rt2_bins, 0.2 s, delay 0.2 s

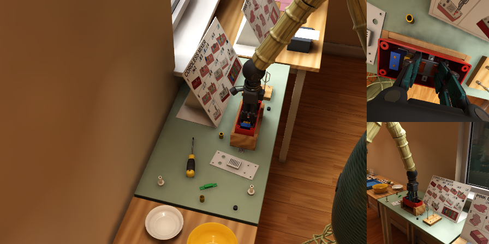R 591 -309 101, 0 -1 -100, 14 -99 1, 42. Base. Camera 286 888 1393, 31 -60 -74, -91 -42 -4

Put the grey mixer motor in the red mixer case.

0 128 128 129 128 126 130 126 128 128 128
